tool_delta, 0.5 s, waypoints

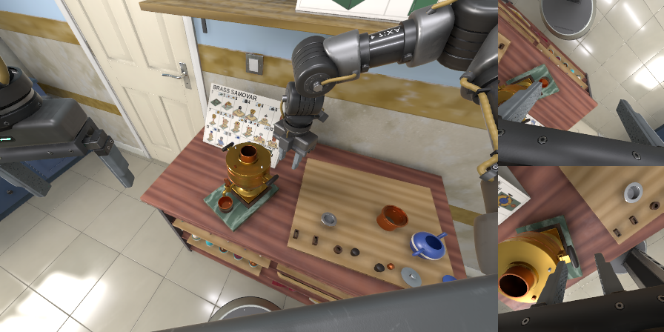R 121 448 399, 0 100 0, 68 0 -74, 40. L -242 237 167, 0 100 0, -99 0 -13, 110. Camera 1539, 0 77 64, 100 0 0

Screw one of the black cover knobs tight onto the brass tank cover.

R534667574500500431500 L500500500500500500500
